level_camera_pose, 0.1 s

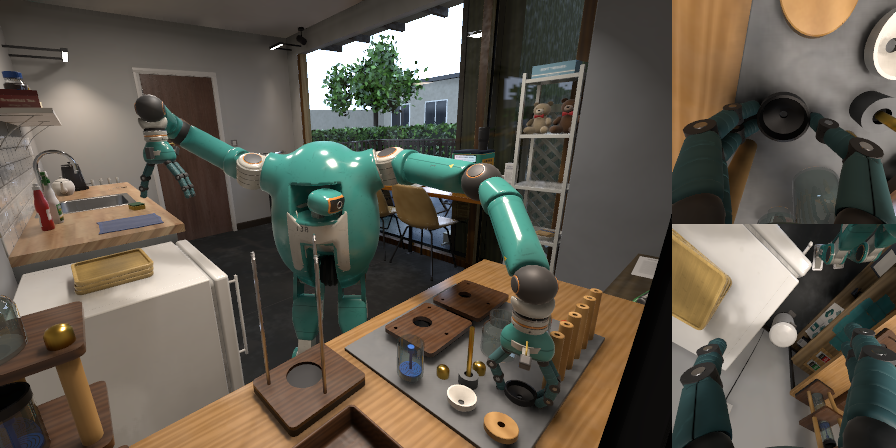R -507 158 944, -1 100 0, 99 1 -14, 126, tips 0 -75 146, 12 74 147, -12 74 147. L 351 525 538, 0 100 -1, -82 1 57, 52, tips 0 35 146, 12 -34 147, -12 -34 147. Base. Camera 1315, -1 28 96, 100 5 0
R373539486499600500599501486126t500500500i500500500m500500500 L588631385500600499418501557052t500500500i500500500m500500500 B500500500

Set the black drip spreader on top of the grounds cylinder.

L588631385500600499418501557037t500496499i500503499m500503499
